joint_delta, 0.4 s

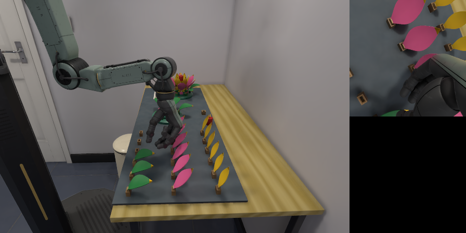R joints 51 2 101 -9 -99 -40, 272 -313 91, -65 2 -76, 73 -26 -64, 24, tips 19 35 149, 31 78 150, 8 78 150, -13 49 79. Torso joints 760. Base. Camera -52 -815 509, 56 68 -47, 77 -64 0

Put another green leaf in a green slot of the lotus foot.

R546531416479499558501t500500500m500500500r500500500 B500500500
